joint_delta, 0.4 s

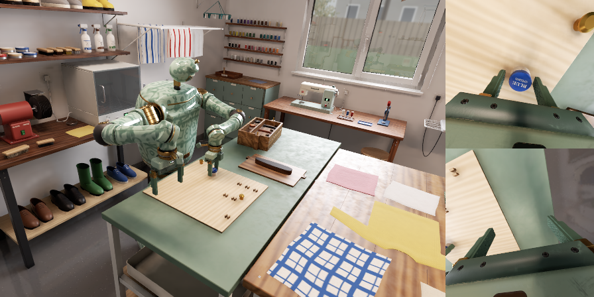R joints 128 81 -105 91 -131 128 -24, 432 -527 174, 1 0 -100, -21 -98 0, 110. L joints 90 -7 -89 85 117 -110 -50, 400 -116 31, 0 0 -100, -3 100 0, 59. Torso joints 288. Base. Camera 1003 -1245 757, -40 81 -42, 88 47 7

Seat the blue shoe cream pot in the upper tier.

L500500500500500500500473 B500500500
